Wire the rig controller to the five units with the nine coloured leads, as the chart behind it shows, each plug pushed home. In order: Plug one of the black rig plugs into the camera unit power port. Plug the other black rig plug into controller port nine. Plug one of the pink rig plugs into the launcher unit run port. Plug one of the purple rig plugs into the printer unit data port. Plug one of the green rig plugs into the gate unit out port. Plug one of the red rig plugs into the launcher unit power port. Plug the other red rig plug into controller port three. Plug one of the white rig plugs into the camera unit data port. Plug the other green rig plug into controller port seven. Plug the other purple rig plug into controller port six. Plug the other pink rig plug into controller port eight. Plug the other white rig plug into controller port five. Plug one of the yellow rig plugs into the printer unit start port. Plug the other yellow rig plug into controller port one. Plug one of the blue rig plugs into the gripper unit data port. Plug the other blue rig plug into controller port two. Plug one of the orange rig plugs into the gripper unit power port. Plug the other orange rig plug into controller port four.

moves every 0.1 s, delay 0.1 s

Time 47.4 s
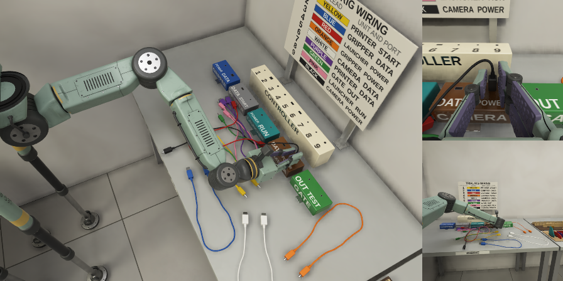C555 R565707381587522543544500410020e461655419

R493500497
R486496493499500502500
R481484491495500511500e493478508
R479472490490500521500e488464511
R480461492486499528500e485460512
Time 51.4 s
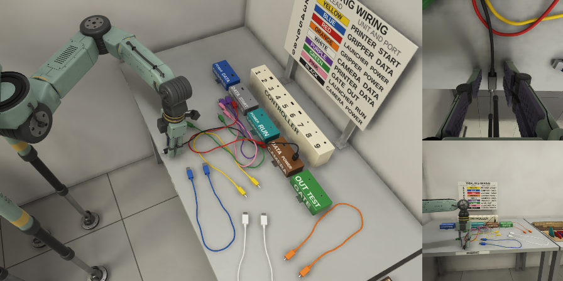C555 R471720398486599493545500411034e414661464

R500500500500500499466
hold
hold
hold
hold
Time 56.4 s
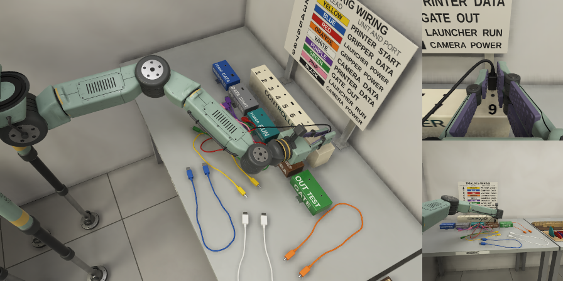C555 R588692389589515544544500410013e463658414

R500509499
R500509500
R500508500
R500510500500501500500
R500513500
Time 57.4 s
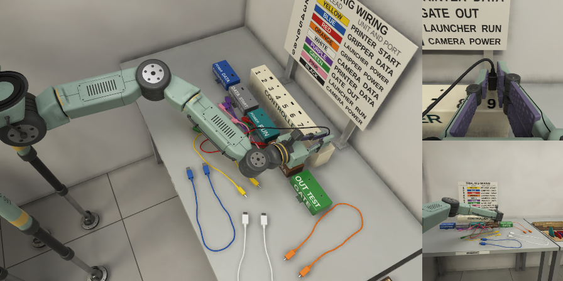C555 R587695389589512543544500410013e464662414

R501504501
hold
hold
R500501501
R500500501
R500504500
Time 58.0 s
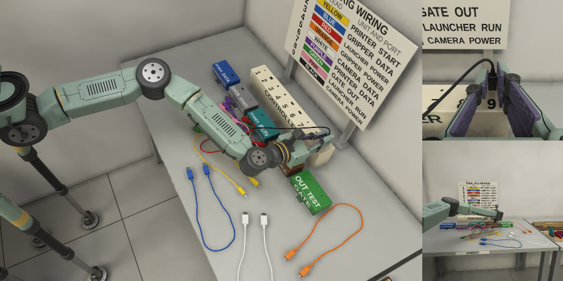C555 R587695389589514543544500410013e463661414

R500509500
R500515500500500500500
R501519500
R501520500
R501519500
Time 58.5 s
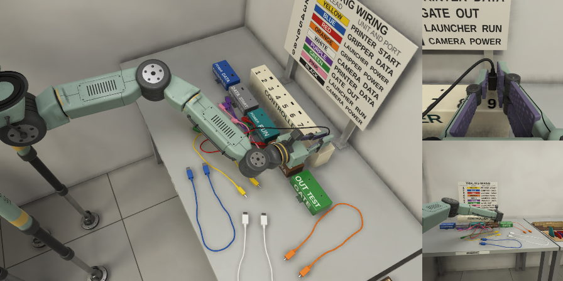C555 R587695389589511543544500410013e464662414

R502512501
R502505501e500493500
R502504501
R501504500
hold
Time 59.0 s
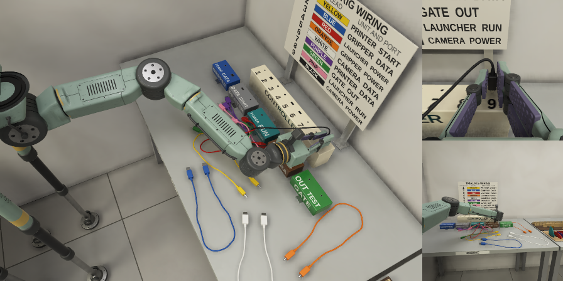C555 R587695389589514543544500410013e464660414

hold
R501500500
R501497500
R502495501499500500500
R503494502498500498500
R502496502
hold
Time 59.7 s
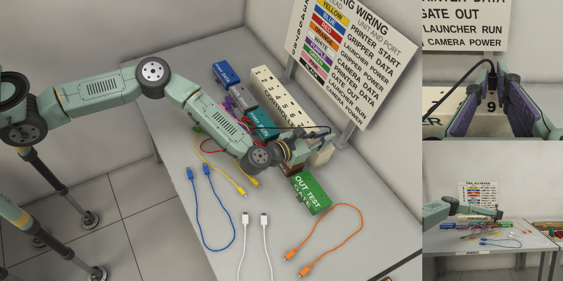C555 R588694389589514543544498410013e463660414

hold
R500503500
R501507501
R501509501
R500509500
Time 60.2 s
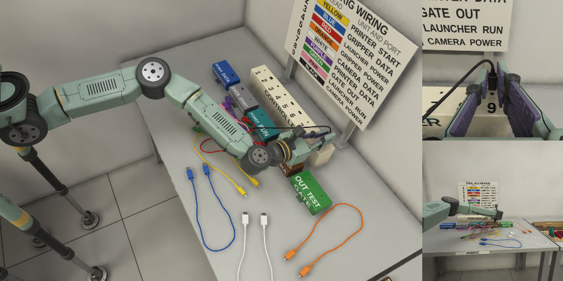C555 R588695389589514543544498410013e463660414

R500510500
R500512500500500501500
R500514500
R500516500
hold
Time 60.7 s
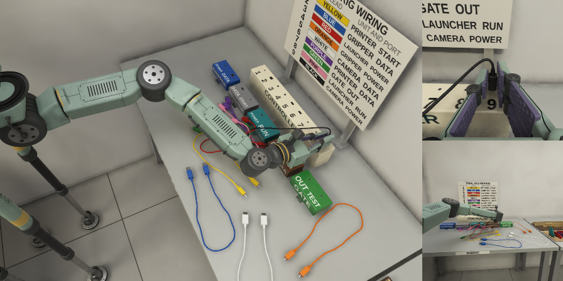C555 R588696389589512543544498410013e464662414

hold
R501505501
R501500501
R501498501
hold
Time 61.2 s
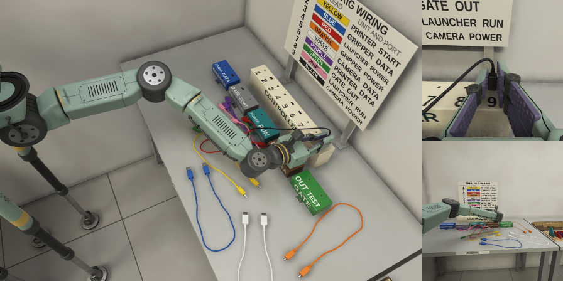C555 R588697389589513543544498410013e464663414

R500499500
hold
R500499500500500500513
hold
R500500500
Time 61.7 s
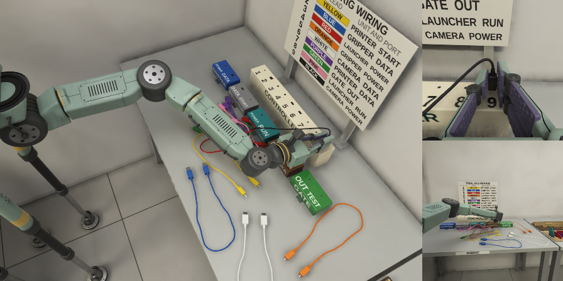C555 R588697389589515543544498410015e464662414

R500502500
R499502499
R492499496
R485495493499500503500
R481485492494500513500
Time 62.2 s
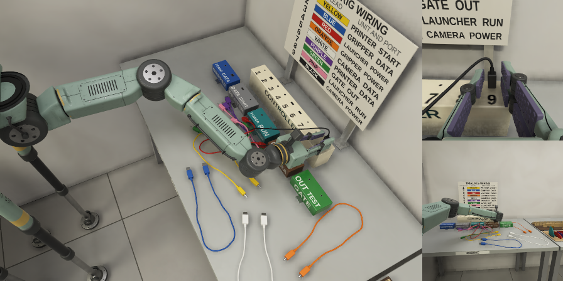C555 R586697388589515543544498410026e463662415

R480476492490500524500e492464511
R481469492487500531500e494459503
R483468494485500534540e496464495
R482463502484500535540
R476461510484500533540
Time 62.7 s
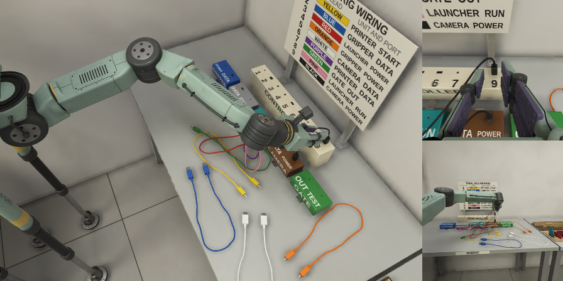C555 R577684385572560536544500410028e460647418

R464468520488501525539
R453478529492501516500
R447489536496500509500e468487548
R445494537497499505500e462489551
R444496537498499504500e458491549
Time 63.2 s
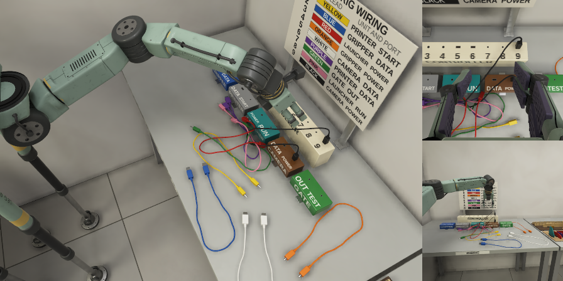C555 R556672398549584524543500410069e452637428

R445497536498500504500e456495545
R445497537498500504500e455496540
R446497536498500504500
R453497531499499504500
R464498523
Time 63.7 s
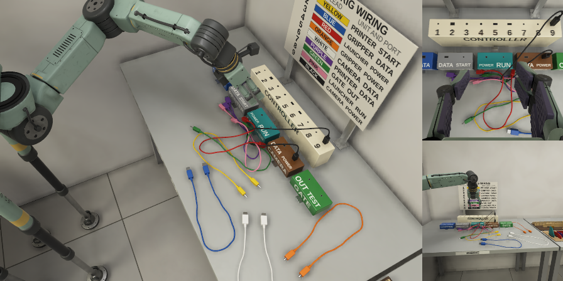C555 R528669416545587521543499410070e429634450

R481500513
R493501505499500502500
hold
hold
R502499502499489502486
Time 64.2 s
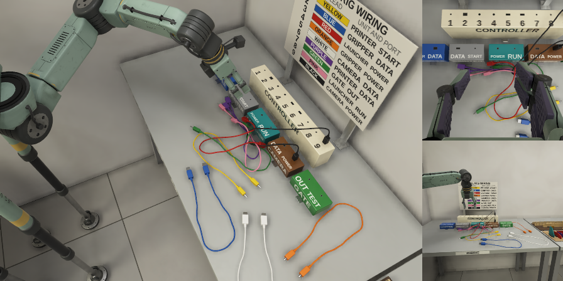C555 R521669420543588520543500410070e421635456

R504499503498477504500e518486484
R505500502496464505500e528483475
R504503503495456505500e532487471
R503505503495450504500e534494470
R503508502496449502500e533498471
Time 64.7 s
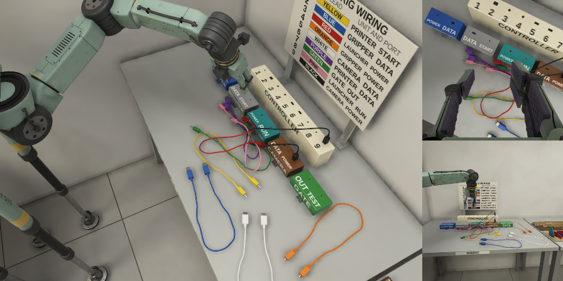C555 R523670422522592532584500445056e430630447

R502510501498449501500e530503473
R501511501499450500500e527507475
R501511501499449500500e525510476
R501511501498448499500e523511478
R501511501499450499500e519511480
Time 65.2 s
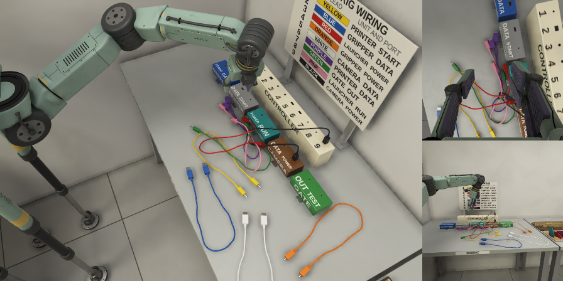C555 R524675422488594533594500533056e446632434

R500512501499450499500e514508483
R500512501499450498500e511504487
R501511501499449498500e507503490
R501511501500450498500e505506495
R501511501500450498500e500510504
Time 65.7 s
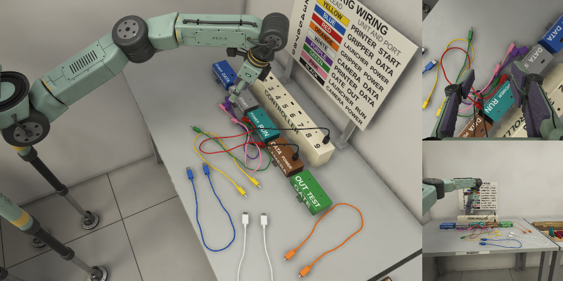C555 R524681423470595510533500594056e453636426

R500511501500449498500e495509512
R500511501500449498500e490507518
R501511500501450498500e486505522
R501511501501449498500e481503527
R500511501501449498500e477501530
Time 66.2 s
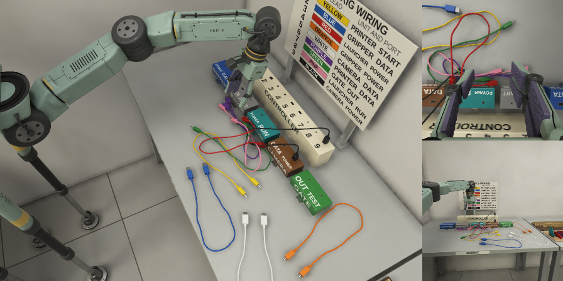C555 R524686423476596485447499585056e450640431

R500511501501449498500e474499530
R501513500501449499500e473497527
R501515500501449499500e473496525
R501524500501450499500e473497523
R501531501501451500500e475499520
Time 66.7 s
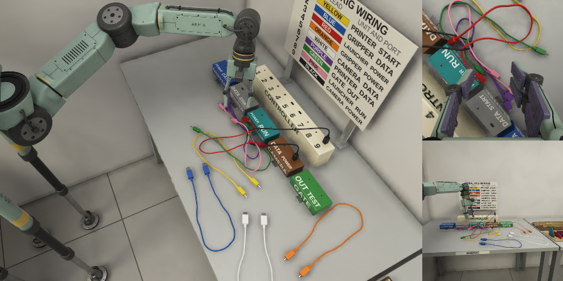C555 R525693423497597475401500511056e438639445

R500532501501462500500e483501514
R500528501501475500500e489503509
R500517500500488500500e496503504
hold
hold
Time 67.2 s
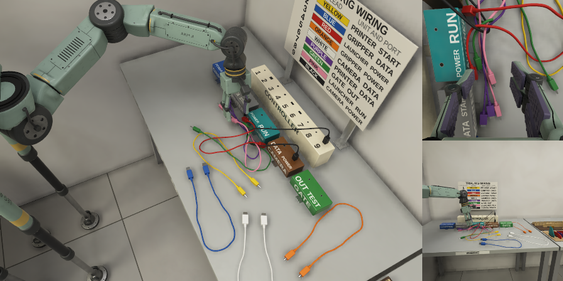C555 R525706423509597477407500463056e430639451

hold
R500500500500500499476
hold
hold
hold
hold
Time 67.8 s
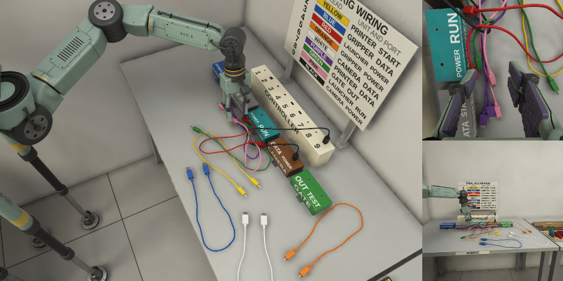C555 R525706423510597477407500463045e430639452

hold
R500500501500496501500
R500501501501489501500
R500505501502483501500
R499512501502481501500
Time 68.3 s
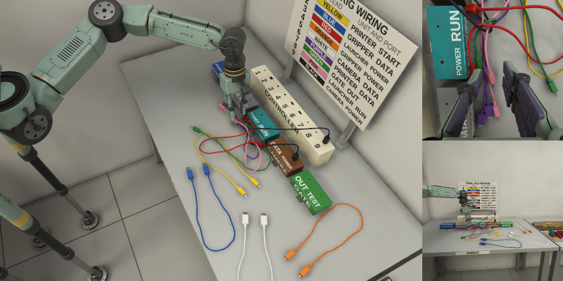C555 R525706424510597478410500457032e430639452

R499519501501484501500
R500524500e500504501
R500522500
R500515500
R500509500
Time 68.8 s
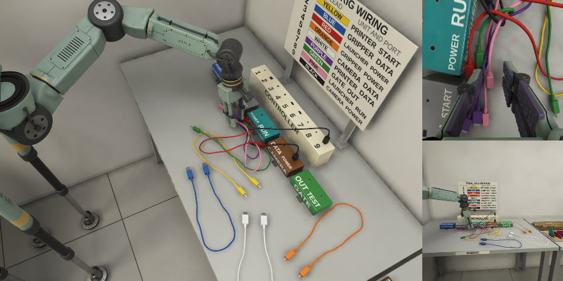C555 R525715424513598483421500439032e429639452

hold
hold
R500500500500500500468
hold
hold
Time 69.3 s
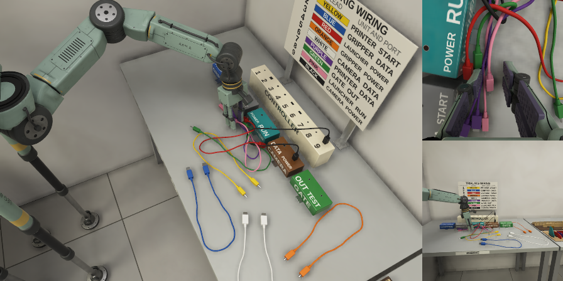C555 R525718424513598483421500439031e430641452

hold
hold
hold
hold
hold
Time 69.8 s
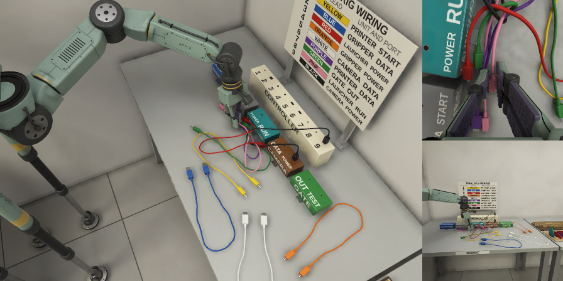C555 R525718424513598483421500439011e430641452

R500498500
R500488500
R500476500
R500469500
R500471500e497484496
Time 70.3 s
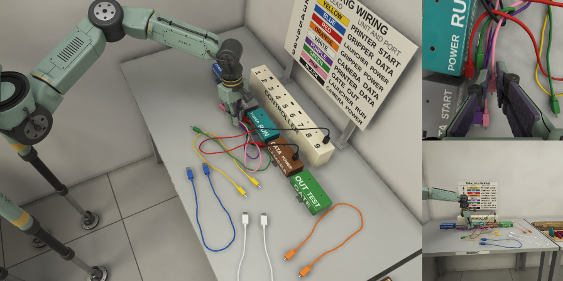C555 R525713424513598483421500439011e429639452

R500482500500500500500
hold
hold
hold
R500497499500511500500
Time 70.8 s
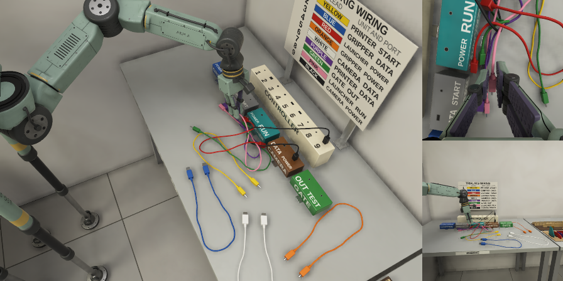C555 R525705424513598483421500439011e428634451

R501493498500523500500
R502489498500536500500
R503487498500545500500e518512490
R502485497499550500500e523509485
R502484497499551500500e525506481
